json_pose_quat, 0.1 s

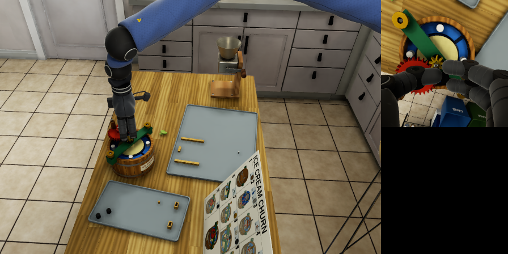R 948 -145 163, 0 1 -100, -41 91 1, 2, tips 0 -15 159, 15 6 158, -15 14 161. Base. Camera 581 626 947, 14 -73 -67, -98 -20 1
{"arm": {"position": [0.948, -0.145, 0.163], "rotation": [0.000, -0.208, 0.978, 0.005], "gripper": 0.002, "thumb": [0.000, -0.015, 0.159], "index": [0.015, 0.006, 0.158], "middle": [-0.015, 0.014, 0.161]}, "base": [0.000, 0.000, 0.000]}

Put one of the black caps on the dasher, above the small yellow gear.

{"arm": {"position": [0.949, -0.149, 0.158], "rotation": [0.000, -0.208, 0.978, 0.003], "gripper": 0.000, "thumb": [0.000, -0.009, 0.156], "middle": [-0.015, 0.006, 0.157]}, "base": [0.000, 0.000, -0.001]}
